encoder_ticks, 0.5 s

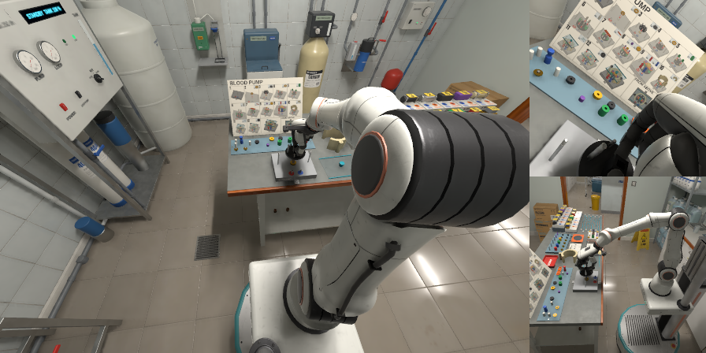R joints 12 2 117 9 29 -32, 613 -67 122, 0 -1 -100, 100 0 0, 5, tips 24 48 154, 25 83 157, 9 64 90, -14 60 80, -31 60 72. Torso joints 459. Base. Camera 17 147 671, 63 -7 -77, -11 -99 0
2182,2072,3382,2147,2380,1686,5,24,48,154,25,83,157,9,64,90,-14,60,80,-31,60,72,459,0,0,2048

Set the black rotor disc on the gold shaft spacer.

2185,2072,3408,2207,2335,1656,0,27,65,146,29,66,147,9,63,90,-14,61,80,-31,60,72,460,0,0,2048
